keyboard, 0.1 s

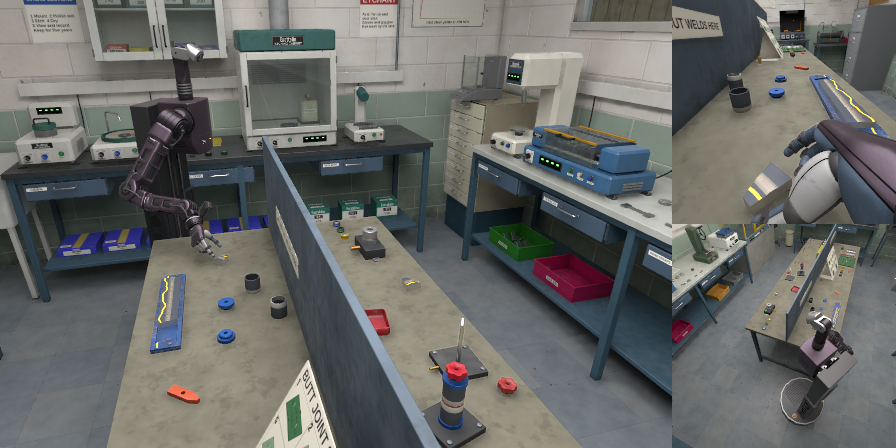R -449 763 1523, 66 75 -4, -7 0 -100, 46, tips 13 -1 104, 13 79 106, 5 37 62, -8 34 55, -18 32 50. Base. Camera 812, 0 40 92, 100 1 0

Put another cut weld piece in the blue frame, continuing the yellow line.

> a1 f1 w1 e4 x1
